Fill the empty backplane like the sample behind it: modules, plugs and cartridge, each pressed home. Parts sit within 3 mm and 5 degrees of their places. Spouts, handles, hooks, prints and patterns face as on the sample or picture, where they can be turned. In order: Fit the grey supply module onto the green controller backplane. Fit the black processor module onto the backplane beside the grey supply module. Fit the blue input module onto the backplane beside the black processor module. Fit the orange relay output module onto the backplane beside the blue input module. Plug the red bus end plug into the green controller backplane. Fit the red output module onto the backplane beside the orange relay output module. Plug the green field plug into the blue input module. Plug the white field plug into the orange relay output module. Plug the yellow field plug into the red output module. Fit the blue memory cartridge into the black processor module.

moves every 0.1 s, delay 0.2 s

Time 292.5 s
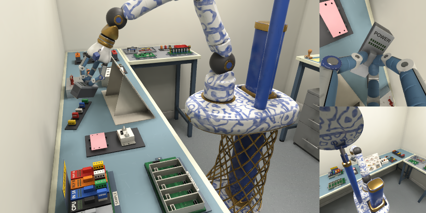C527 R433583469453587486422466552005t500483646i505505644m495505645e535502503

R540503457497509492500
R541503455498510492500
R541504455498510491500
R541505455498510491500
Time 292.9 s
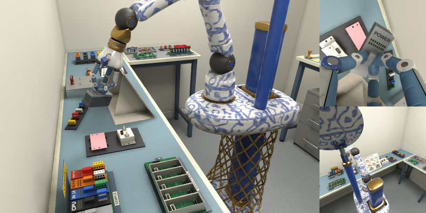C527 R450584451460591488426476563005t500483646i505505644m495505645e541501498

R541505455498510491500
R541505454498510492500
R541506454498510492500
R541507455499510492500
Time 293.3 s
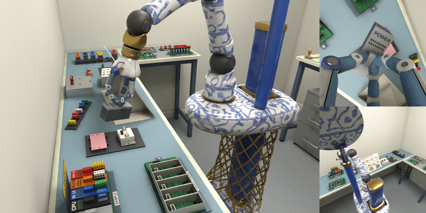C527 R468587431471595491434487574005t500483646i505505644m495505645e544502490

R541507455499510492500
R541508455499510492500
R540509456500510492500
R540511456500510492500
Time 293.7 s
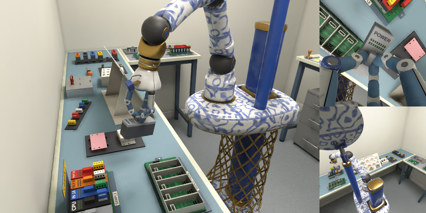C527 R486590411481598494446495584005t500483646i505505644m495505645e545506479

R540513456500510492500
R540515456500510492500
R538518459500510493500
R531523466500508495500
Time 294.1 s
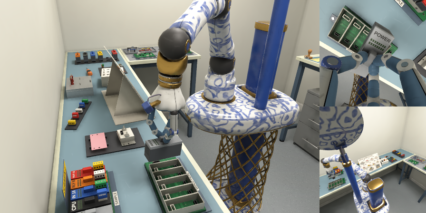C527 R504596391492600497459500591005t500483646i505505644m495505645e546515466

R523526474500506496500
R513522485500504497500
R505516494
R501508499
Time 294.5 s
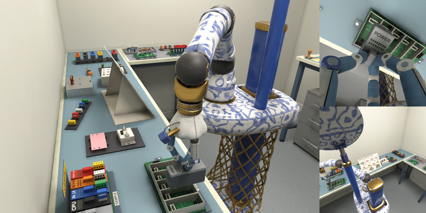C527 R517606377499600499470501595005t500483646i505505644m495505645e547526453

hold
R500499501
hold
R499499500
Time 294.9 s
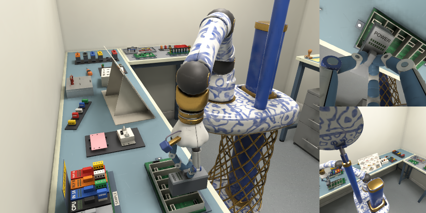C527 R518610376500600498471502596005t500483646i505505644m495505645e547529451

R496502496
R494505493
R495511494
R497517497
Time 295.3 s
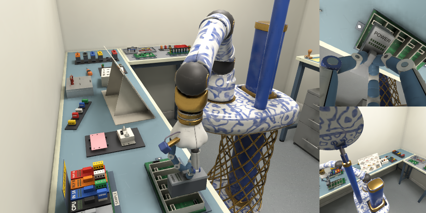C527 R517611375500600498471502596005t500483646i505505644m495505645e547530451

R499516499
R500512500
R500506500
hold
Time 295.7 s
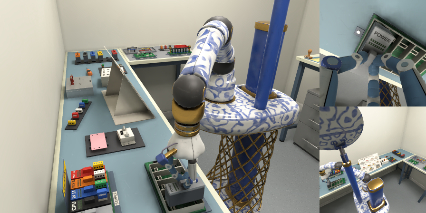C527 R516617374500600498471502596005t500483646i505505644m495505645e545534448

hold
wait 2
R501500500501500500500
R501501500
R500504500501500500500
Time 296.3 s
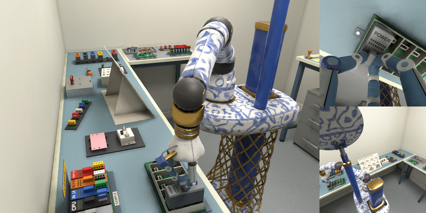C527 R516618374500600498471502596005t500483646i505505644m495505645e545534448

R500506500
R500507500
R500508500
R500509500
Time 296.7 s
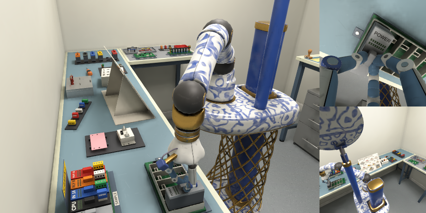C527 R516620374500600500471500596005t500483646i505505644m495505645e545536447

R500511500
R500514500
R501515500
R500512500
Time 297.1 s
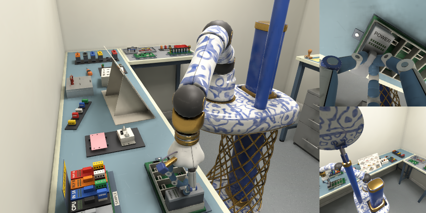C527 R516623374500600499471501596005t500483645i505505644m495505645e545537447

R500512500m530480471
R500508500
R500503500
R500499500
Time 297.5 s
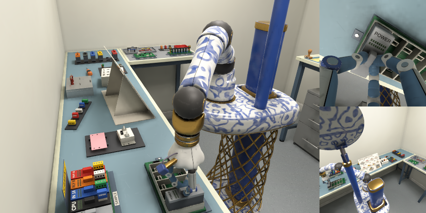C527 R516623374500600499471501596005t500484645i505505644m496505645e545537446

R500496500
R500496500
hold
R500496501m530480470
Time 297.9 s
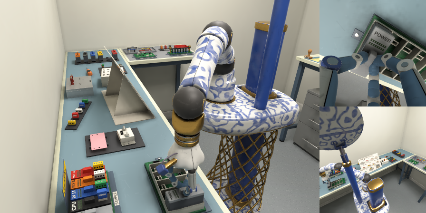C527 R516623374500600500471500596005t500484645i505505644m495505645e545537447

hold
Rt500521488i478485481m524484479
Rt500508497i492495495m509494494
Rt500499500i500501500m500501500
Ri501501500m499501500
Rt500499499i501500499m499500499
